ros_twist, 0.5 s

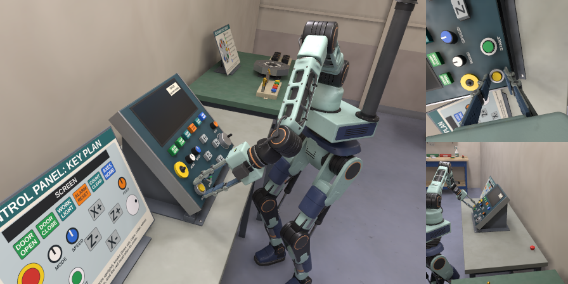R 643 240 907, 54 -46 -70, -54 45 -71, 38. Base. Camera 991 962 1480, -39 -79 -47, -91 40 9

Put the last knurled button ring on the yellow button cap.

twist: {linear: {x: 0.001, y: -0.003, z: -0.002}, angular: {x: 0.90, y: -0.76, z: -1.17}}
gripper: {position: 0.028}
cmd_vel: {linear: {x: 0.000, y: 0.000}, angular: {z: 0.000}}
